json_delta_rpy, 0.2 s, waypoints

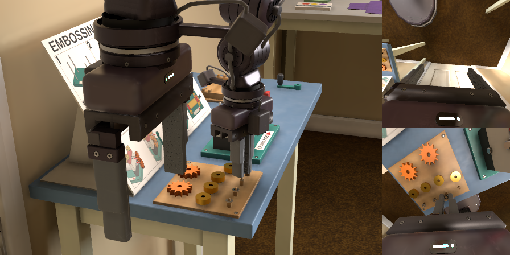R 474 -25 40, 0 0 -100, -38 -92 -1, 10. L 433 421 242, 0 0 -100, 0 100 0, 110. Base. Camera 239 812 484, 34 -86 -39, -93 -35 -2

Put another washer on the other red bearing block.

{"right": {"position": {"x": 6.2, "y": -33.7, "z": 69.6}, "rotation": {"roll": 0.0, "pitch": 0.1, "yaw": -0.5}, "grip": 0.07}, "left": {"position": {"x": -0.2, "y": -0.5, "z": 0.2}, "rotation": {"roll": 0.1, "pitch": -0.1, "yaw": 0.0}}, "base": {"forward": -0.1, "left": 0.3, "turn_left": 0.0}}
